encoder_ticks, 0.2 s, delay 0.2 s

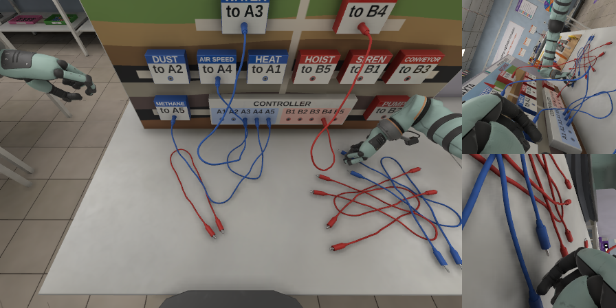R joints 65 62 -63 49 -82 109 -13, 551 -360 1, 33 38 -86, -76 65 0, 11, tips 14 22 90, 15 54 91, 6 37 55. L joints 44 66 4 100 145 -97 -27, 504 277 264, 30 -32 -90, -3 94 -35, 7, tips 14 -25 90, 15 -53 92, 5 -36 62. Torso joints 179. Base. Head 0 41. Camera 185 0 506, 59 0 -80, 0 -100 0
2790,2757,1328,2605,1111,3290,1902,11,14,22,90,15,54,91,6,37,55,2548,2804,2089,3184,3700,940,1744,7,14,-25,90,15,-53,92,5,-36,62,179,0,0,2048,2047,2518

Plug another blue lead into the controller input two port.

2794,2763,1328,2611,1111,3294,1905,14,14,20,90,14,58,92,5,37,62,2548,2804,2090,3185,3700,940,1744,7,14,-25,90,15,-53,92,5,-37,62,179,0,0,2048,2049,2518
